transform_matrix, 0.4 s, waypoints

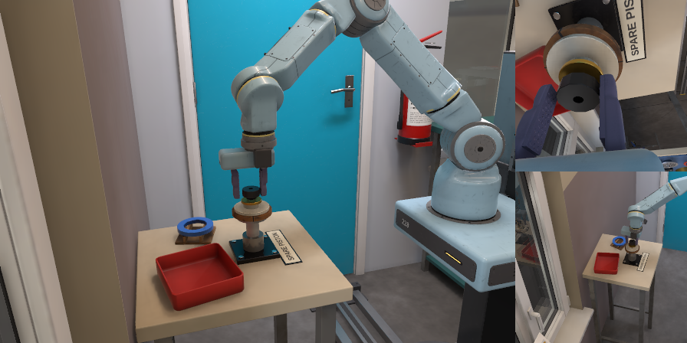R 586 39 138, 1 1 -100, -100 5 -1, 43. Camera 774 805 442, -22 -92 -32, -97 25 -4
matrix: -0.050 -0.999 0.007 0.586 -0.999 0.050 0.006 0.039 -0.006 -0.007 -1.000 0.138; gripper: 0.043

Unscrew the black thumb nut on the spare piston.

matrix: -0.797 -0.603 0.008 0.593 -0.603 0.797 0.007 0.054 -0.010 0.001 -1.000 0.138
